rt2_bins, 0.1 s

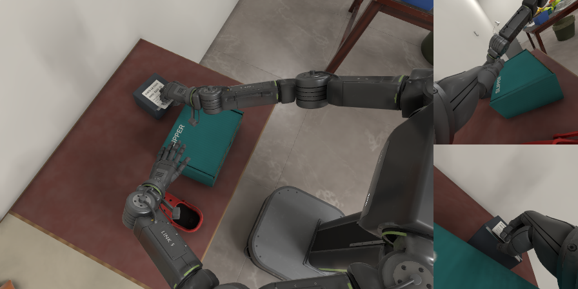R 747 -62 84, 43 0 -90, 90 1 43, 12, tips 12 26 105, 17 50 106, 3 50 105, -11 50 102, -24 53 92. L 578 158 137, -8 -32 -94, -24 93 -29, 25, tips 46 -87 63, 22 -121 81, 4 -129 85, -15 -122 82, -33 -103 73. Base. Camera 405 340 966, 12 -36 -93, -89 -45 6

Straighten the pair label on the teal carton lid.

0 127 128 129 128 128 128 255 128 129 128 128 127 128 128 126 128 128 127 128 129 126 128 128 128 128 128 128 128 176 128 128 128 128 128 128 128 128 128 128 128 128 128 128 129 128 128 128
